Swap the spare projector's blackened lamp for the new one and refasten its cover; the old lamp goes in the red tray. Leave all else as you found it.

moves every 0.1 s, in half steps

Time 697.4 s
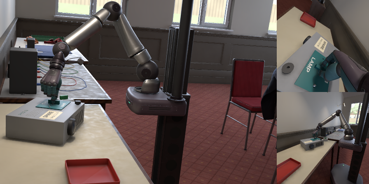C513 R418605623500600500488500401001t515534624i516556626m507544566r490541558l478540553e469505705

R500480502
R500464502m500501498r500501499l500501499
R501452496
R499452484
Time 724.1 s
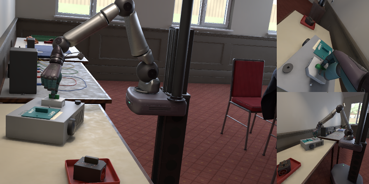C513 R417599624500600498490498401000t516536624i516558625m507545563r490543556l478542551e484498681

R502520502
R502532502498500498500
R500538502
R500538502e478514488
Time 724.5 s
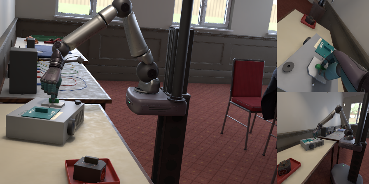C513 R417603624500600497490497401000t516536624i516558625m507545563r490543556l478542551e481499681

R502538502
R502532502
R502528502
R500520502
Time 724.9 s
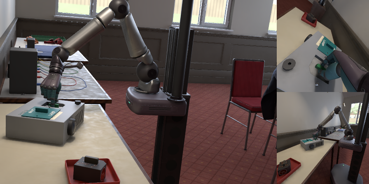C513 R417610624500600497490497401000t515536624i516558625m507545563r490543556l478542551e478501679

R502514502
R502510502
R502506502
hold
hold
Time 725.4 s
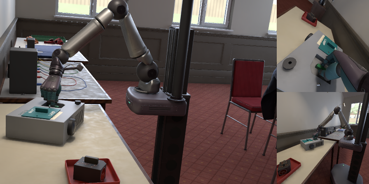C513 R417612624500600497490497401000t515536624i516558625m507545563r490543556l478542551e477502679

R500498502
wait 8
R502500502504500501500t501505498i501494498
R502500502506500501500t500499500i500501500
R502488502506500501500t500498500i500502500
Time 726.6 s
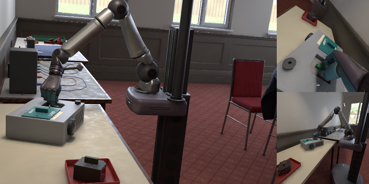C513 R417612624500600498490498401001t516536624i516559625m507545563r490543556l478542551e477502678

R502472502504500501500t500496500i500504500
R500448502t500493500i499506500m500499503r500498502l500499502
R502434502t500495500i499504500m500499504r500499504
R502434502m500497506r500498507l501498505
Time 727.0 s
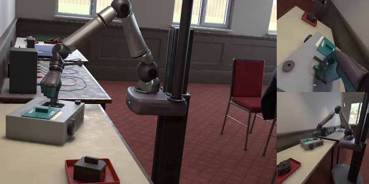C513 R417605624499600500490500400010t515529624i515565626m507544565r490542558l478541553e481500679

R502448502m500500507l501499503
R500468502r500500503
R500484502m499501504r500500502l500500502
Rr500500502
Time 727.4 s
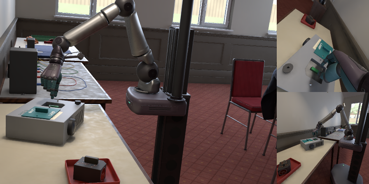C513 R417599623500600500490500400010t515529624i515565626m507543572r490541563l478540556e484498680

Rm500500502r500500502
Rr500500502l500500502
Rr500499501
Rt500499500i500502500m500500501
Rt499490502i500512502m499501512
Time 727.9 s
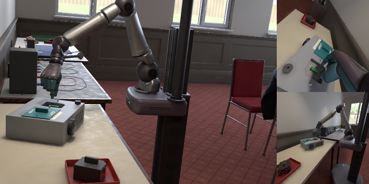C513 R417599623500600500490500400012t515528625i515567626m507543575r490540566l478540559e484498680

Rt499476502i501525502m498511532
Rt500466499i504532499m497537546
Rt501470496i508525497m500557536l501499500
Ri507515497m502545518
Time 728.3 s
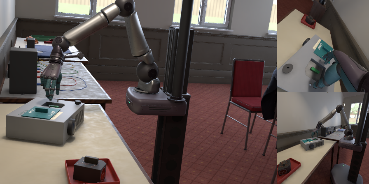C513 R417599623500600500490500400088t515493624i521602625m504589626r490540566l479539559e484498680

Rt500492498i504507498m503528502l501499501
Rm501511499
hold
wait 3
R501498496t500506501i500498500m500497500
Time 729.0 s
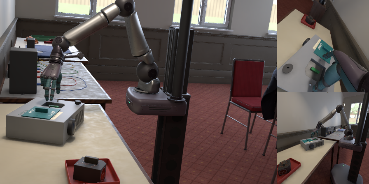C513 R417599623500600500490500400096t515488623i523603625m506606625r490540566l479539560e484498680

R500498490t500517502i500489500m500488500
R499498480t500516501m500488500
R499498472t500513500i501493499m500488500
R498498464498502498500t500512500i501491499m500488500
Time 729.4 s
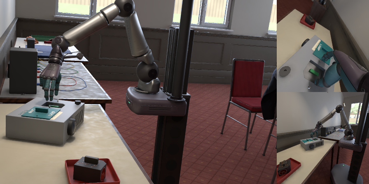C513 R417598620500600500490500400072t515505624i523592626m506593625r490540566l479539560e484499679

R496498456t500514500i500489500m500488500
R495498448t500514500i500488500m500488500
R496496440500502500500t500511500i500488500m500488500
R494496434t500507500i500488500m500488500
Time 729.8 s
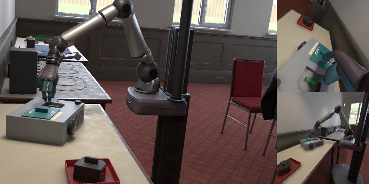C513 R416598612501600500489500401041t515521624i524577626m506577625r490540566l479539560e482500675

R494498432t500500499i500499500m500498500l500500499
R494498432t501506499i500497500m500497499r500501498l500501498e491520459
R495498436500502500500t501500500r500501500l500501500
R496498442t500504499i500495499m500496499r500500499l500500499
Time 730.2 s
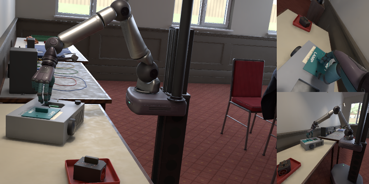C513 R415598600501600500488500401030t516526624i524571626m506571625r490541565l479539559e480504669

R495498450t499499501i500497500m500497501r500500501l500500501
R497500458t500502500m500500501
R498500466t500498500i500501500l500500501
R498502476t500499500i500499500m500499500
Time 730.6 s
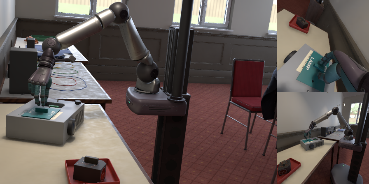C513 R414599592501600500488501401028t515526624i524569625m506570626r490540566l479539559e478506664

R499502484i500499500
R501502492i500499500
hold
hold
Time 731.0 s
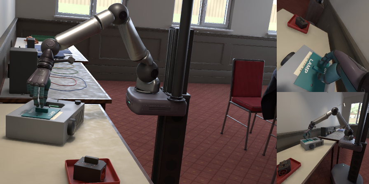C513 R413599590501600500488500401028t515525624i524568625m506568625r490540566l479539560e478507663

hold
R501510504498498502500
R501524504498496502500
R501532506
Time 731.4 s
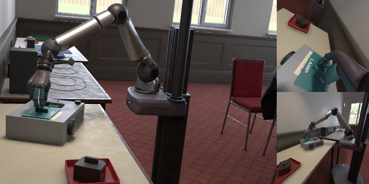C513 R413601590500600500489500401028t515525624i524568625m506568625r490540566l479539560e477508663

R501532504
R503522504
hold
hold
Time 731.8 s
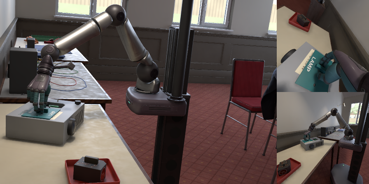C513 R413605590500600500489500401028t515525624i524568625m506568625r490540566l479539560e475509663

Rt500504500i500495500m500495500
R500498502
Rt500504500i500495500m500495500
Rt500504500i500495500m500495500
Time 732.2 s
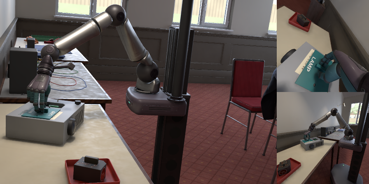C513 R413605590500600500489500401018t515529624i524562625m506563626r490540566l479539560e475509663

Rt500504500i500495500m500495500
Rt500504500i500495500m500495500
Rt500504500i500495500m500494500
Rt500504500i500495500m500494500
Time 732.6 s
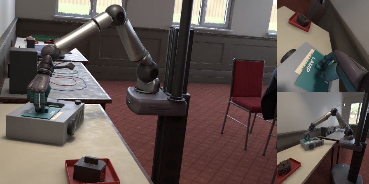C513 R413605590500600500489500401009t515532625i524557626m506557626r490540566l479539560e475509663

Rt500503499i499498499m500498499
Rt501510497i499496498m500497497r500500498l500500498
Rt502517494i498494497m500494496r500500497l501500497
Rt502517494i498493497m500493496r500500497
Rt501517494i498492497m499492496r500500497l501501497
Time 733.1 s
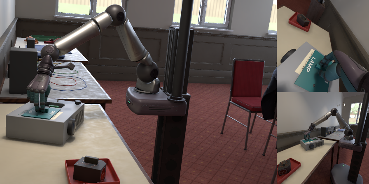C513 R413605590500600500489500401007t515534624i523556625m507556625r490540563l479539557e475509663

Ri499491497r500500497
Rr500500497l500500498
Rr500500497l500500498
hold
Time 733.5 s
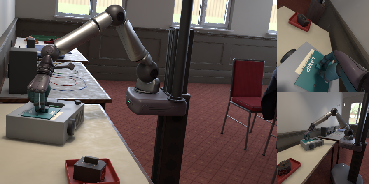C513 R413605590500600500489500401007t515534624i524556625m506556625r490540560l479540554e475509663

Ri498492497r500501497l500501498
hold
R502488502
R502470502r499501499l500501499
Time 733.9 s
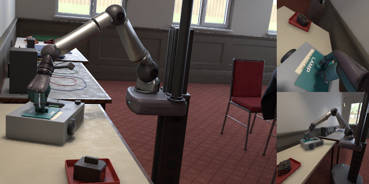C513 R413605590500600500489500401007t515534624i524556625m506556625r490541557l479541552e475509663

R502458514
R504456532
R507466566r500502499
R512476603e527462550
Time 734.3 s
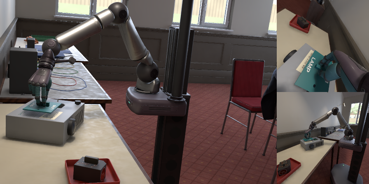C513 R414599594499600500489500401007t515534624i524556625m506556625r490542556l478542551e478506666

R517488631500502500500
R519496643
R516506627502504498500
R513512597
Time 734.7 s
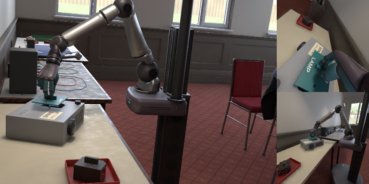C513 R416598616499600499488499401007t515534624i524556625m506556625r490543556l478542551e483499677

R509514561
R506510532500500500500
hold
hold
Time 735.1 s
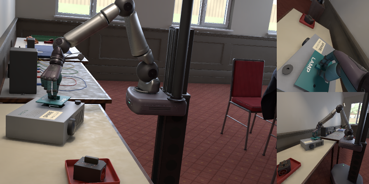C513 R418600623500600500487500401007t515534624i524556625m506556625r490543556l478542551e484498680

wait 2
R498500502500500498500
R496502501497502494500
R494506501495502495500
R498508500
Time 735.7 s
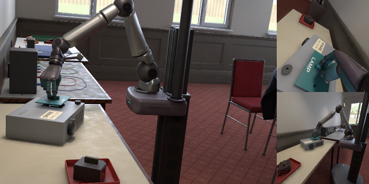C513 R417600623502600499487499401007t515534624i524556625m506556625r490543556l478542551e483499680

R500510502498500498500
R502512502
R502512502
R500512502
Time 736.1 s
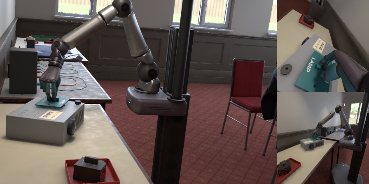C513 R417602623503600498487498401007t515534624i524556625m506556625r490543556l478542551e481499679

R501514504
R500498502
hold
R502498502
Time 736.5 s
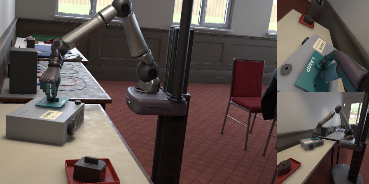C513 R417602623503600498487498401007t515535624i524556625m506557625r490543556l478542551e481500679

hold
hold
hold
hold
R502490502503500504500
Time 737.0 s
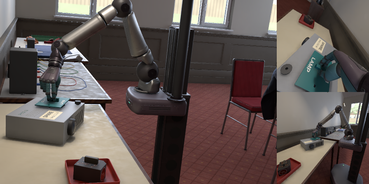C513 R417602623503600498487498401007t515535624i524556625m506557625r490543556l478542551e481499680

R502482502503500506500
R502482502503500506500
hold
hold
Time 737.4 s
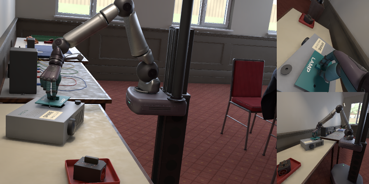C513 R417600623500600499487500401007t515535624i524556625m506557625r490543556l478542551e483498680

hold
hold
R500498502497500496500
R501500504494500491500t502516495i498490496
R501504504
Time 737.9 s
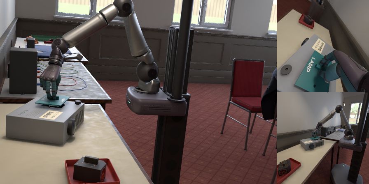C513 R417601623503600498487498401007t515534624i524556625m506557625r490543556l478542551e483499680

R501508504
R502510502498500498500
R500512502
R500512502
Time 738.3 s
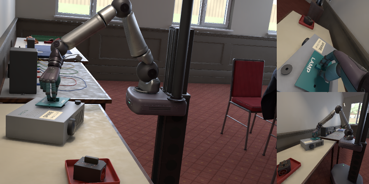C513 R417602623504600497487497401007t515534624i524556625m506557625r490543556l478542551e481500680

R500514502
R500514502
R500498502
hold
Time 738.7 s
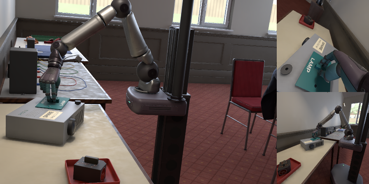C513 R417603623505600497487498401007t515535624i524557626m506558626r490543556l478542551e480500679

R501494504
hold
hold
hold
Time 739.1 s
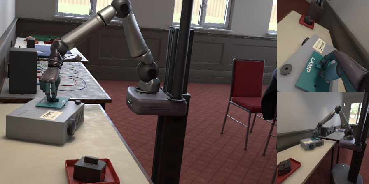C513 R417603623504600497487498401007t515535624i524557625m506557626r490543556l478542551e480500680

R502488502503500506500
R504480501506500509500
R504480501
R502488502503502506500
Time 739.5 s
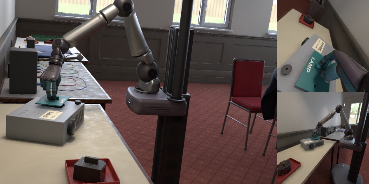C513 R417600623501600499487499401007t515535624i524556625m506557625r490543556l478542551e483498680

R500496502
hold
hold
hold
R503498504495502495500
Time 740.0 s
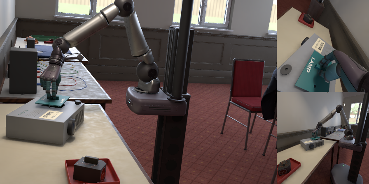C513 R417600623500600500486500401007t515535624i524556625m506557625r490543556l478542551e483498680

R503500504492502489500
R501504504492502489500
R500508502
R502510502t503516494
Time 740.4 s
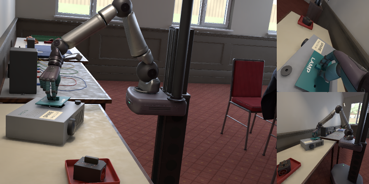C513 R417601623505600496485497401007t515535624i524556625m506557625r490543556l478542551e481499680

R502512502
R502512502
R500512502
R500512502
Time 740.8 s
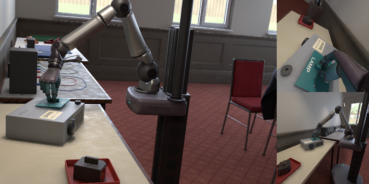C513 R417604623505600496485497401007t515535624i524556625m506557625r490543556l478542551e480500680

R500510502
R501510504
R501506504
R501504504
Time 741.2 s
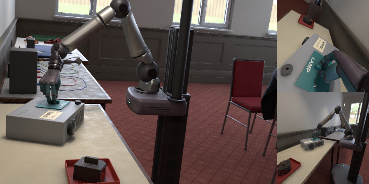C513 R417605623505600496485497401007t516534624i524556625m506557625r490543556l478542551e479500680

hold
R500500502
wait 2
R500500502503502506500t501508498i499495499m500496499
R502498502508502511500t500501500i500501500m500500501
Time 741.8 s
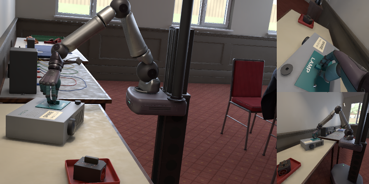C513 R417605623504600497485497401008t516534624i524556626m506557625r490543556l478542551e479500680

R502482502508500511500t500498500i500502500m500502500
R504468501505500507500t500496500i500504500m500504500
R513456506t500494500i500508500m500507499r500499502l500499501
R531456513500504500500t500498500i500504500m500504500l500500503
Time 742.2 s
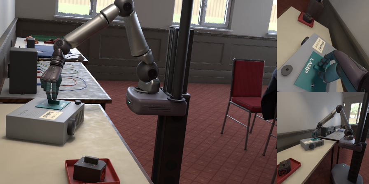C513 R418601623500600500484500401019t516529624i524563626m506563625r490543557l478541552e484498680

R561468524500518500500t500490500i500512500m500512500r500498506l501498505
R587480533500536500500t500492500r500499503l500499503
R607492540500548500500i499508500r500497504l501498503
R607502540500550500500r500498504l501499503
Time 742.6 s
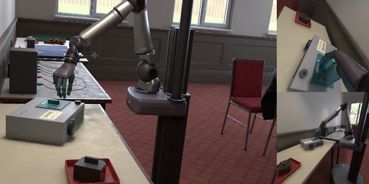C513 R432597628500600500465500406037t515521624i524573626m506573626r490540562l478539557e498492686

R587512533500538500500l501499503
R559518524
R533516515r500501501l500500501
Rr500501501
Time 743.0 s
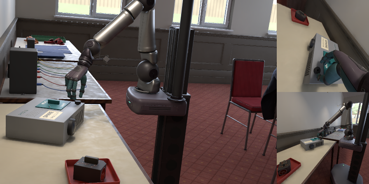C513 R442600632500600500454500411038t515520624i523573626m506573626r490540565l479539559e508490690

Rr500501501
hold
hold
R502510502
R505522503500498500500
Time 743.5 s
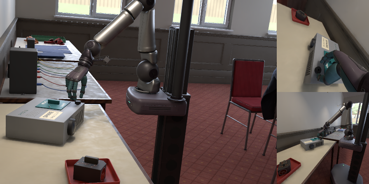C513 R442601632500600500454500411038t515520624i523573626m506573626r490540566l479539559e508490690

R505532503
R503532504
R503522504
hold
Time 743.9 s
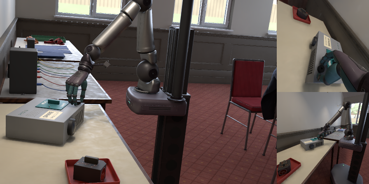C513 R442606632500600500454500411038t515520624i523573626m506573626r490540566l479539559e504490689

hold
R500500502t500505500i500494500m500495500
hold
Ri500494500m500495500
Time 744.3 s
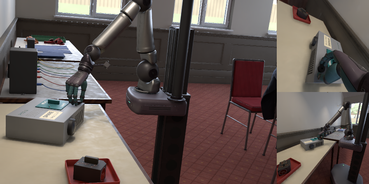C513 R442606632500600500454500411029t516525624i523568626m506569626r490540566l479539559e504490689

Rt499504500i500494500m500494500
Ri500494500m500495500
Rt500504500i500494500m500494500
Rt500499500i500499500m500494500
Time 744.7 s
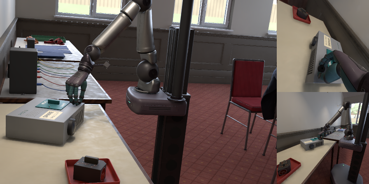C513 R442606632500600500454500411021t515527624i524563626m506563626r490540566l479539559e504490689

Rm500494500
Rt501504499i500496499m500499499
Rt501512498i499493498m500499498r500500498l500500499
Rr500500497l501500497
